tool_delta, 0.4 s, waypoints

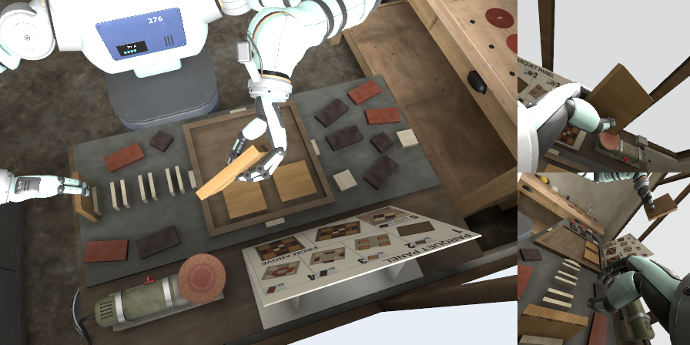R -373 681 259, 26 95 18, 96 -26 -6, 36, tips 13 15 105, 21 63 106, 5 64 105. L -17 458 211, -69 44 -57, -71 -24 67, 9, tips 13 -28 104, 20 -50 105, 6 -50 105. Base. Camera 861, 3 91 41, 100 -3 0

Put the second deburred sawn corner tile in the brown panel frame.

R537453529521485463501t500500500i500500500m500500500 L500500500500500500491t502484495i499508497m499507497 B500500500
